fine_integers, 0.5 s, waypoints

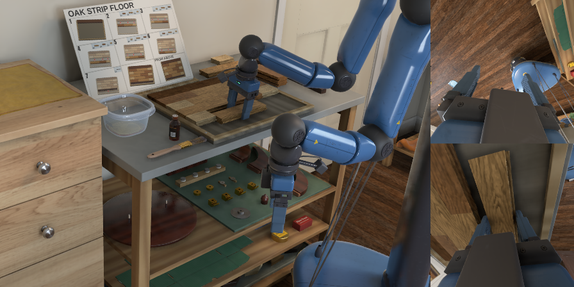R 491 -135 829, 9 -10 -99, -72 69 -14, 58. L 381 457 828, 0 0 -100, 0 -100 0, 94. Base. Camera 500 1690 1626, 3 -89 -45, -100 -7 7
49081,-13516,82926,-12114,28389,-1959,5752,38067,45672,82822,-31404,-1,-19,9400,0,0,0

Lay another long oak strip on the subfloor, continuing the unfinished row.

49294,-13702,83726,-11764,27876,-3645,6190,38032,45680,82909,-31390,-1,-25,9400,10,-2,-4
